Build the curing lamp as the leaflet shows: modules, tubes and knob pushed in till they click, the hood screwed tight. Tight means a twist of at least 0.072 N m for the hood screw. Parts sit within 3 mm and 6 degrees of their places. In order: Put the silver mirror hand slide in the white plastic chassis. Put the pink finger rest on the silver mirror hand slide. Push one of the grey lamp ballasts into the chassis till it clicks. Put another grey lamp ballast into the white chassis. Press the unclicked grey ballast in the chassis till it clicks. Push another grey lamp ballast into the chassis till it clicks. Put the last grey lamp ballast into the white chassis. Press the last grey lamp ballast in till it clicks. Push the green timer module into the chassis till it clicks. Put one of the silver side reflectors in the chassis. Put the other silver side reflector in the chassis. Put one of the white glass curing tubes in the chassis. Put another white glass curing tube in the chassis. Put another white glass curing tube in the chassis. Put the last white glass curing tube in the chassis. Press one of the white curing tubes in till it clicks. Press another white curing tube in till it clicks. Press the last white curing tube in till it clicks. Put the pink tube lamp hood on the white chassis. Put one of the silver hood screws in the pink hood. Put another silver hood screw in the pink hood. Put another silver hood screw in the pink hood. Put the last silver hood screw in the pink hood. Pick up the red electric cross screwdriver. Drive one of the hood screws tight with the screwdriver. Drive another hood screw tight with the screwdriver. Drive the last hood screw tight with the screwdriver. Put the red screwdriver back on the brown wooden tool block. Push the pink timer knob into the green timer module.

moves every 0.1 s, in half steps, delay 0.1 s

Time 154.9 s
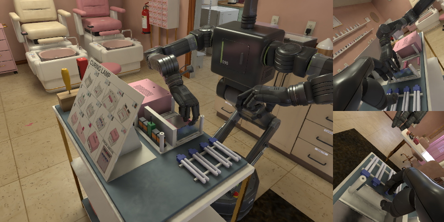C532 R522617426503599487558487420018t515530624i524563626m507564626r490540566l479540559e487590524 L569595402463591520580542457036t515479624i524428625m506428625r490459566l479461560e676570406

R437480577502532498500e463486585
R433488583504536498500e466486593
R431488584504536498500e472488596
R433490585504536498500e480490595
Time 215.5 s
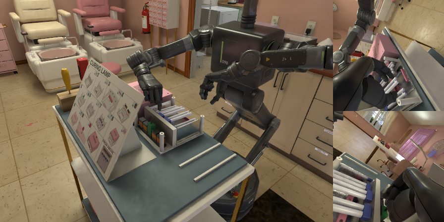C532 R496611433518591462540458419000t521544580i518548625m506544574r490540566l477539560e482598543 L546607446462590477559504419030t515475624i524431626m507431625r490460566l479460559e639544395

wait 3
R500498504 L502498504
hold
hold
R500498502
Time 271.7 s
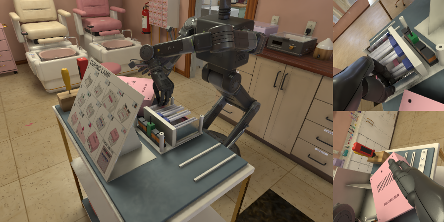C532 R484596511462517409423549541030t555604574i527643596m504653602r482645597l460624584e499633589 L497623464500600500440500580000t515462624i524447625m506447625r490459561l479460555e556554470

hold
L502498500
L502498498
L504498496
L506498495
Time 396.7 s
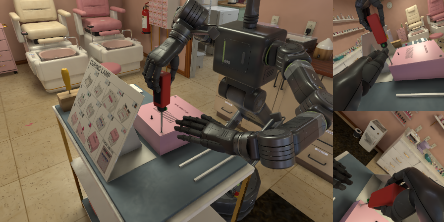C532 R500574404494600503423497436036t508521624i522570625m505574625r487569620l472567609e521542496 L533608378481585549580542457030t555396574i527356597m504346602r482355598l460378585e617585392

R498512506502502498500
Rt517542484i498483495m499485496
Rt520543484
Rt523543484i498485496r501492497
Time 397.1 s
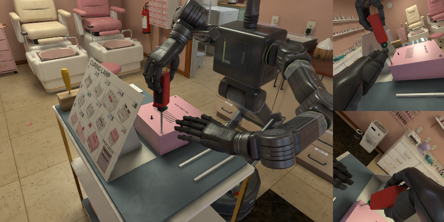C532 R500574403493600503424497435035t501520623i521566624m506574625r487569620l472567609e520542497 L533608378481585549580543457030t555396574i527356597m504346602r482355598l460378585e617585392

R498512506t524544484
Rt525544483
hold
Rt527544482m498485496r501493498
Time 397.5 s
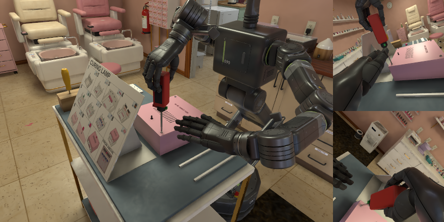C532 R500574404493600503425497434035t502520623i521567625m506574625r487569620l472567609e520542497 L533608378481585549580542457030t555396574i527356597m504346602r482355598l460378585e617585392

hold
Ri499482494m498485496
hold
hold
hold
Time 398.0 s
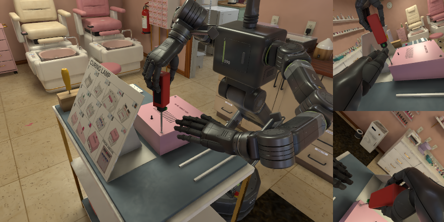C532 R500574404494600503425497434036t509520624i521569625m504574625r487567620l472567609e520542497 L533608378481585549580542457030t555396574i527356597m504346602r482355598l460378585e617585392

hold
hold
hold
hold
hold
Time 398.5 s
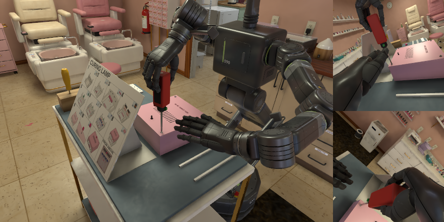C532 R500574404494600503424498435036t511520624i521570625m504574625r487567620l472567609e520542497 L533608378481585549580542457030t555396574i527356597m504346602r482355598l460378585e617585392

R500512504t519543482i498480494
hold
hold
hold
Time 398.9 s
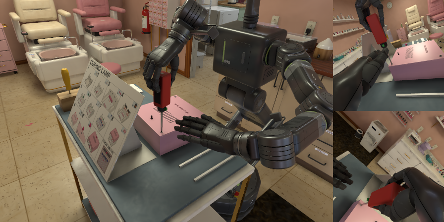C532 R500574404494600503424498435036t514521624i521571625m503574625r487565619l472567609e520542497 L533608378481585549580542457030t555396574i527356597m504346602r482355598l460378585e617585392

hold
R500506504
R500502504
R500498504
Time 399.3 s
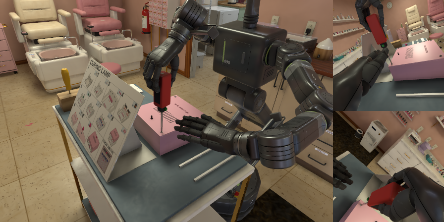C532 R500574404494600504424498435036t517521624i520571625m503573625r487564619l472567609e520542497 L533608378481585549580542457030t555396574i527356597m504346602r482355598l460378585e617585392

R500494504500502500500
R499492506500490500500
R501492506500476500500t513542482i499477493m500486496r501497500
R501490508498464500500
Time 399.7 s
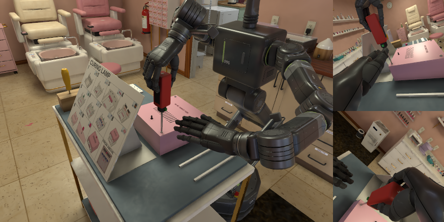C532 R500573404494600504427499432036t520522624i520572625m503573626r487563619l472567609e519542497 L533609378481585549580542457030t555396574i527356597m504346602r482355598l460378585e617585392

R503488506498460500500t508540483i500475492m501487496
R503488506498460500500t504539483r501498500
R505486506500460500500t500537484i501472492
R503486508500458500500t496536485r500501501
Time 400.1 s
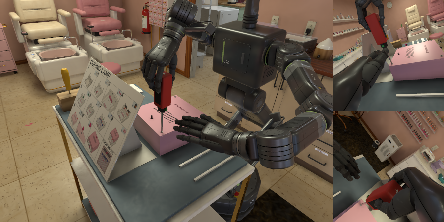C532 R500573404494600502452498412032t531525623i519574626m502570625r488558618l472567609e511544503 L533609378481585549580542457030t555396574i527356597m504346602r482355598l460378585e617585392

R501494506500456500500t493536485i501471491r500505502e487512507
R498496506498458500500t492536485r500506502e490504505
R499494506498462498500t492536485
R499490506500474498500t492536485r500503500
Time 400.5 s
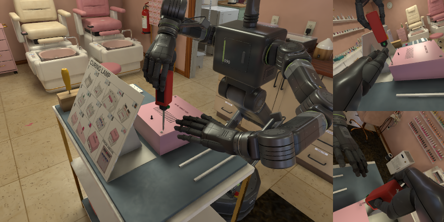C532 R500572404493600500477498403033t529525623i520575626m503571626r488560620l472567609e509545504 L533608378481585549580543457030t555396574i527356597m504346602r482355598l460378585e617585392

R502484504500484500500t492536485i500471491r501500500e510492495
R504488504t493537485m502486495r501498499e508494499
Re504500496
Rt495537484i499472491r501497499
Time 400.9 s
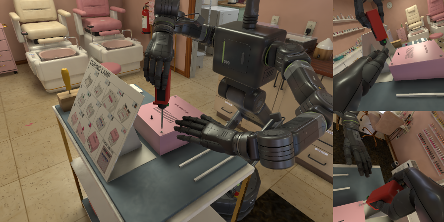C532 R500570405493600499491498400035t522524624i520574626m503573626r488562620l472567609e509544505 L533608378481585549580542457030t555396574i527356597m504346602r482355598l460378585e617585392

hold
Rt495539484i500474492r501496499
hold
hold
